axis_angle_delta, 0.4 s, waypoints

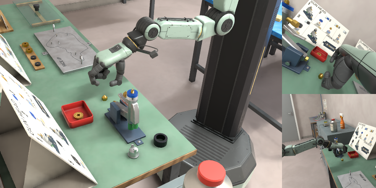R 623 -185 63, 30 -8 -95, 88 -37 31, 24, tips 23 26 129, 22 86 130, 8 53 89, -13 48 79. Base. Camera 1302 503 747, -64 -48 -60, -63 77 5

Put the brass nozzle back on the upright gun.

position: 0.0 -0.1 -1.7; rotation: 0.22 0.95 0.19 18.1; gripper: 2.4; thumb: 0.0 0.0 0.0; index: 0.0 -0.1 0.0; middle: 0.0 0.0 -0.1; ring: 0.0 0.1 -0.1
base: 0.0 0.0 0.0
